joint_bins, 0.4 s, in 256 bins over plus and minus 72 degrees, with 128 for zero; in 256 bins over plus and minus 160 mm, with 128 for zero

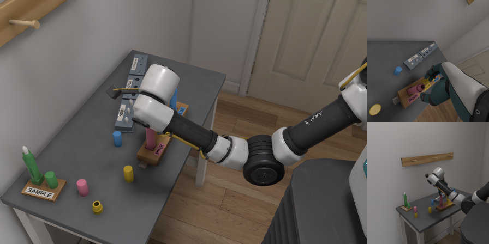R joints 31 0 93 -38 -106 58, 504 -328 163, -1 -1 -100, 29 -96 0, 39, tips 15 20 124, 24 74 125, 6 74 125, -10 40 66, -21 39 60. Torso joints 343. Base. Camera 377 353 833, 3 -71 -71, -99 -10 5

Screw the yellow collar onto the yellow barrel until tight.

126 123 134 133 137 106 103 128 128 128 128 128 128 128 128 128 128 128 128 128 128 128 128 128 128 128
